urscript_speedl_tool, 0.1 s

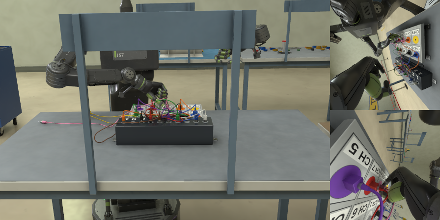R -8 461 1501, 66 64 -39, 45 8 89, 3, tips 16 34 124, 16 59 125, 7 45 64, -10 43 57, -22 42 51. L 243 259 1417, -42 49 -76, 87 0 -49, 13, tips 18 -27 106, 17 -67 108, 6 -43 74, -10 -40 66, -22 -39 59. Base. Camera 530, -1 31 95, 100 2 0

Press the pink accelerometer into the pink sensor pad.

speedl(in_tool([-0.007, -0.001, -0.008, 0.00, 0.00, 0.00]), a=5) # right
rq_move(229) # right
set_thumb([-0.010, -0.043, -0.001]) # right
set_index([-0.010, 0.032, 0.000]) # right
set_middle([0.000, 0.001, 0.021]) # right
set_ring([0.001, -0.004, -0.019]) # right
set_little([-0.002, 0.000, 0.036]) # right
speedl(in_tool([0.000, 0.000, 0.000, 0.00, 0.00, 0.00]), a=5) # left
rq_move(221) # left
set_thumb([0.000, 0.000, 0.000]) # left
set_index([0.000, 0.000, 0.000]) # left
set_middle([0.000, 0.000, 0.000]) # left
set_ring([0.000, 0.000, 0.000]) # left
set_little([0.000, 0.000, 0.000]) # left
set_base([0.000, 0.000, 0.00])
